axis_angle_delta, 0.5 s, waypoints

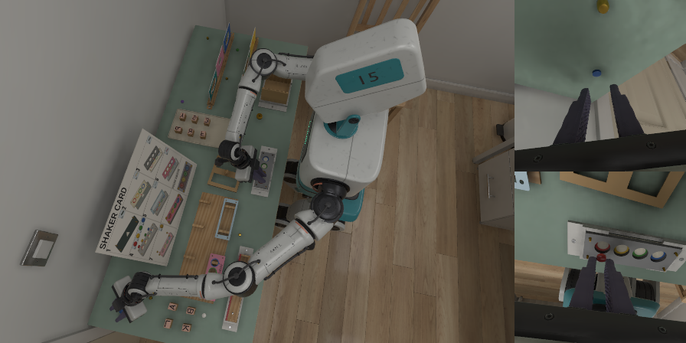R 263 101 59, -46 -5 -89, 9 -100 1, 14. L 624 703 48, 42 48 -77, -76 65 0, 32. Base. Camera 223 479 1191, 5 -33 -94, -97 -25 3

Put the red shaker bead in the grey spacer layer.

right position: 0.0 0.1 -1.3; rotation: 0.52 -0.25 -0.82 1.2; gripper: 1.2
left position: 0.0 -0.1 0.0; rotation: 0.86 -0.48 -0.14 0.2
base: 0.0 0.0 0.0
